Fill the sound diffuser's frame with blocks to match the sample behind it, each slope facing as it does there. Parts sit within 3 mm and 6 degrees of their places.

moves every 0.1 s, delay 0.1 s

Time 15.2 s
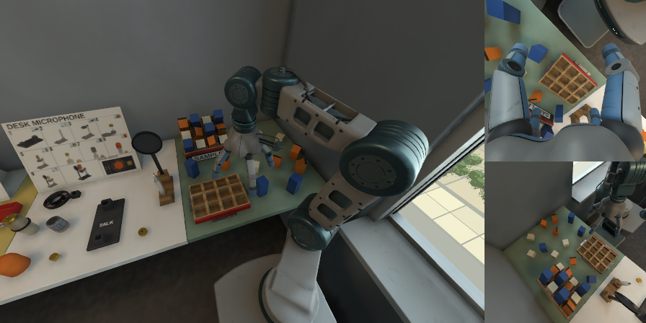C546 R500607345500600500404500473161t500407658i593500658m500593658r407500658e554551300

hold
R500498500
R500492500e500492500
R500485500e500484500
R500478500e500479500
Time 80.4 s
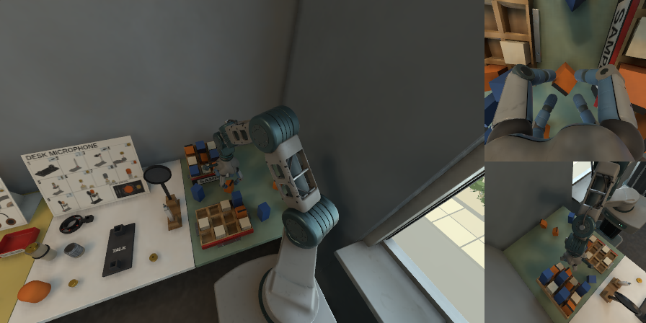C546 R482677386500600500535500594049t500466657i534500657m500534657r466500657e517568342

R500510500t500502500i496500499m500496499r504500499
R500504500t500504498i493500497m500492496r507500497
Rt500506497i490500495m500487494r510500495
Rt500507497i491500496m500488495r509500496
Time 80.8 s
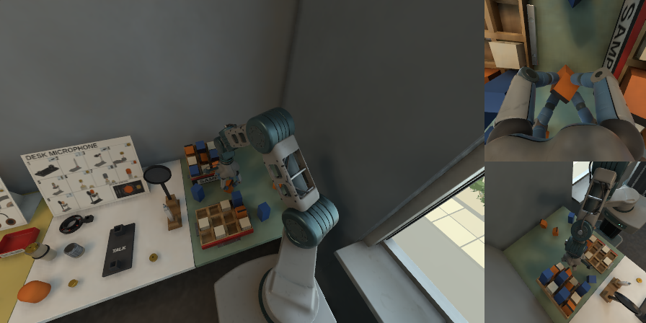C546 R482680387500600500535500594037t500472657i526500656m500528657r474500657e517569343

Ri495500498
Rr507500497
hold
R500494500
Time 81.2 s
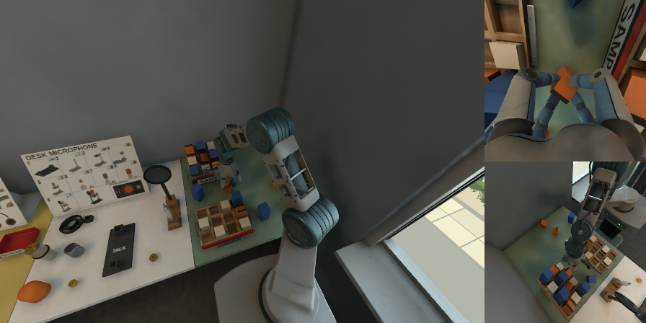C546 R482680386500600500535500594035t500472656i522500655m500527657r475500656e517569343

R500484500
R500470500
R500457499
R499451495500497500500
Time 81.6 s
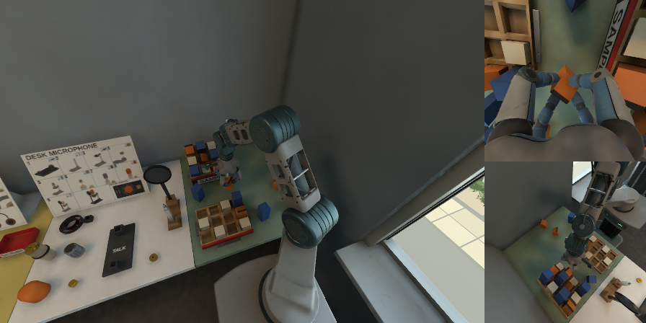C546 R482671386500600501535500594035t500472656i522500655m500527657r475500656e519566341

R496453488500494500500
R493466478500491500500
R490482468499489501500
R490496457499485501500
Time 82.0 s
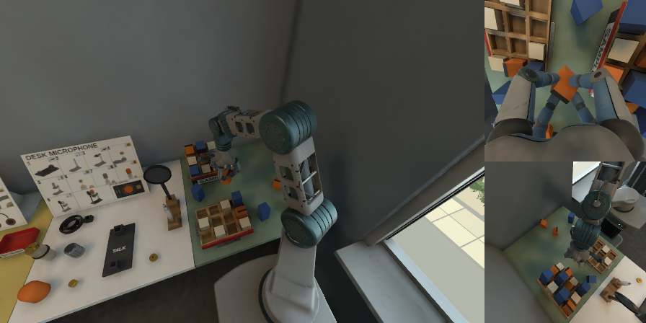C546 R480655380499600501526499597035t500472656i522500655m500527657r475500656e524559332

R492505447500482502500
R499509439500479502500i497499499
R508510436499478502500
R518511439499478502500
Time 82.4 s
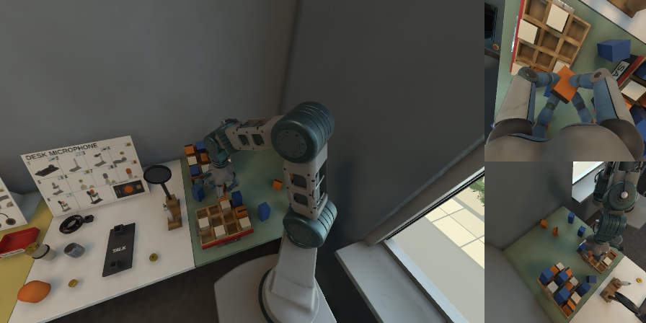C546 R478657357496600501498499600035t500472656i522500655m500527657r475500656e529554321

R525512445499480502500
R525516456499484502500
R519523468499489501500
R512526481498493500500t500507497i497499499r506499498
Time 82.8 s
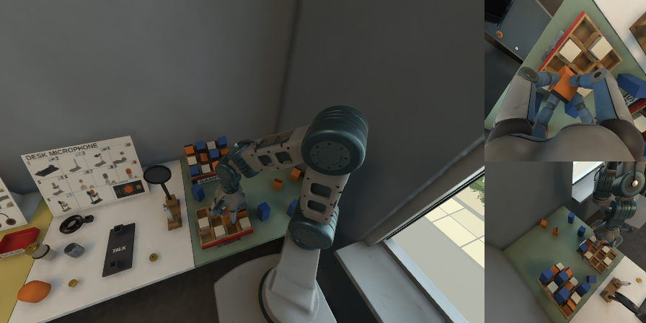C546 R487663336493600500472499596035t500472656i522500655m500527657r475500656e539551311

R505524492
R502516498499499500500
R500507500
hold
